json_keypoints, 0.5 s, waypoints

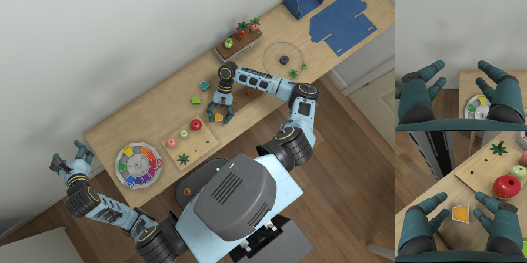R 319 -198 49, -51 51 -69, 71 71 0, 48, tips 19 -32 131, 19 32 131, -19 32 131, -19 -32 131. L 470 328 323, 82 0 -58, 0 -100 0, 58, tips 19 37 131, 19 -37 131, -19 -37 131, -19 37 131. Base. Camera 151 56 1213, 15 -12 -98, -59 -81 1
{"right": {"points": [380.6, -259.0, 131.4, 295.2, -221.7, 48.6, 343.2, -173.8, 48.5], "thumb": [18.6, -32.1, 130.7], "index": [18.6, 32.0, 131.1], "middle": [-18.6, 31.9, 131.3], "ring": [-18.6, -32.3, 131.1]}, "left": {"points": [372.3, 328.3, 392.3, 470.2, 289.2, 323.1, 470.5, 366.8, 323.2], "thumb": [18.6, 36.8, 130.8], "index": [18.6, -37.0, 130.7], "middle": [-18.6, -37.4, 131.0], "ring": [-18.6, 37.3, 130.7]}, "base": [0.0, 0.0, 0.000]}

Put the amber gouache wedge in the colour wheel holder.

{"right": {"points": [380.2, -259.5, 122.8, 298.2, -219.1, 39.6, 339.9, -177.5, 39.5], "thumb": [18.6, -27.1, 130.7], "index": [18.6, 26.9, 131.1], "middle": [-18.6, 26.9, 131.3], "ring": [-18.6, -27.3, 131.1]}, "left": {"points": [372.3, 328.3, 392.4, 470.1, 288.9, 323.1, 470.4, 366.9, 323.2], "thumb": [18.6, 36.9, 130.8], "index": [18.6, -36.6, 130.7], "middle": [-18.6, -38.0, 130.3], "ring": [-18.6, 37.9, 130.2]}, "base": [0.0, 0.1, 0.000]}
